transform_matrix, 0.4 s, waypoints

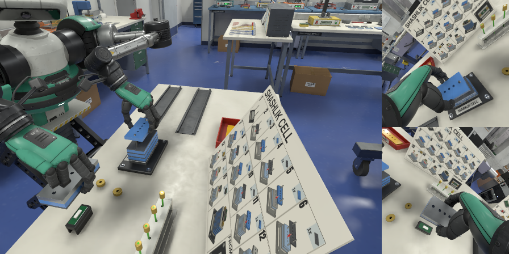R 431 -294 148, 0 0 -100, 99 14 0, 50, tips 15 12 124, 25 78 125, 6 78 126, -10 43 56, -22 42 51. L 425 -22 117, -1 4 -100, -99 -14 1, 51, tips 15 -12 124, 24 -78 125, 6 -78 125, -10 -43 56, -22 -42 51. Base. Camera 776 -516 496, -30 78 -54, 93 36 0
right matrix: -0.139 0.990 0.000 0.431 0.990 0.139 -0.002 -0.294 -0.002 0.000 -1.000 0.148; gripper: 0.050; thumb: 0.015 0.012 0.124; index: 0.025 0.078 0.125; middle: 0.006 0.078 0.126; ring: -0.010 0.043 0.056; little: -0.022 0.042 0.051
left matrix: 0.137 -0.990 -0.013 0.425 -0.990 -0.137 0.041 -0.022 -0.042 0.007 -0.999 0.117; gripper: 0.051; thumb: 0.015 -0.012 0.124; index: 0.024 -0.078 0.125; middle: 0.006 -0.078 0.125; ring: -0.010 -0.043 0.056; little: -0.022 -0.042 0.051
base: 0.000 0.000 0.000

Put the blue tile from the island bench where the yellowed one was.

right matrix: -0.139 0.990 0.000 0.431 0.990 0.139 -0.002 -0.294 -0.002 0.000 -1.000 0.150; gripper: 0.036; thumb: 0.017 0.036 0.120; index: 0.023 0.066 0.123; middle: 0.006 0.067 0.123; little: -0.021 0.042 0.051
left matrix: 0.136 -0.991 -0.012 0.425 -0.990 -0.137 0.040 -0.021 -0.042 0.006 -0.999 0.112; gripper: 0.037; thumb: 0.015 -0.027 0.122; index: 0.023 -0.069 0.124; middle: 0.006 -0.071 0.124; little: -0.021 -0.041 0.051
